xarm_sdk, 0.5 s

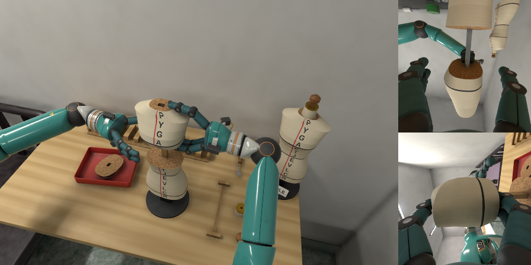R 583 -143 359, 3 100 0, 1 0 -100, 105, tips 0 -66 145, 12 56 146, -12 56 146. L 578 -67 297, -5 -100 0, 100 -5 1, 126, tips 0 75 145, 12 -74 146, -12 -74 146. Base. Camera 116 -339 834, 69 19 -70, 31 -95 5
right.set_servo_cartesian([582.9, -143.0, 359.5, -89.8, -0.5, -1.8])
right.set_gripper_position(705)
right.move_thumb(0.0, -66.1, 145.0)
right.move_index(11.5, 55.6, 146.3)
right.move_middle(-11.5, 55.6, 146.5)
left.set_servo_cartesian([577.8, -67.4, 296.7, 68.6, 89.5, -24.4])
left.set_gripper_position(850)
left.move_thumb(0.0, 74.8, 145.3)
left.move_index(11.5, -74.2, 146.4)
left.move_middle(-11.5, -74.2, 146.4)
base.move(0.0, 0.0, 0.0)

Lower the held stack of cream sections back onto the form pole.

right.set_servo_cartesian([582.6, -143.0, 347.4, -89.6, -0.5, -1.7])
right.set_gripper_position(608)
right.move_thumb(0.0, -48.0, 148.0)
right.move_index(11.5, 38.9, 147.2)
right.move_middle(-11.5, 38.9, 147.4)
left.set_servo_cartesian([577.7, -78.8, 295.7, 69.0, 89.4, -23.9])
left.move_thumb(0.0, 75.3, 145.4)
left.move_index(11.5, -74.1, 146.4)
left.move_middle(-11.5, -74.1, 146.4)
base.move(0.1, 0.1, 0.0)
